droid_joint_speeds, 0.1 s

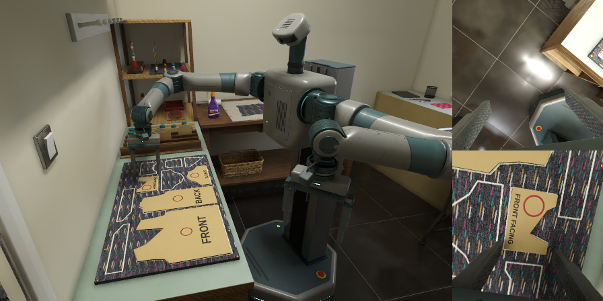R joints 93 34 -103 92 89 -78 -20, 665 -189 58, 5 -1 -100, 98 -20 5, 88. L joints 88 99 -77 132 -82 98 -112, 334 512 173, 0 0 -100, 57 -82 0, 128. Torso joints 657. Base. Camera 760 949 679, -35 -83 -44, -92 39 -1

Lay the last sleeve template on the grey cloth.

[0.01, 0.04, 0.00, 0.01, 0.01, -0.02, 0.10, 0.31, 0.00, 0.00, 0.00, 0.00, 0.00, 0.00, 0.00, 0.00, 0.000, 0.000, 0.000, 0.00]
